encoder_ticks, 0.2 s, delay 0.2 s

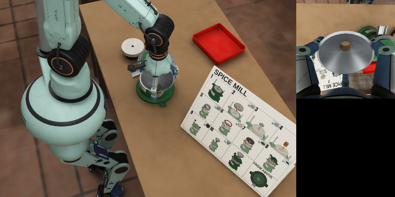R joints 38 -10 131 8 52 -102, 234 -171 274, 1 2 -100, 51 86 2, 98, tips 0 -63 147, 48 27 146, -47 26 146. Torso joints 269. Base. Camera -63 -894 1275, 20 54 -82, 94 -34 0
2475,1940,3541,2136,2645,891,98,0,-63,147,48,27,146,-47,26,146,269,0,0,2048

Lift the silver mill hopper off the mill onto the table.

2600,2068,3559,2164,2512,733,83,0,-52,148,34,17,146,-34,17,146,269,0,0,2048
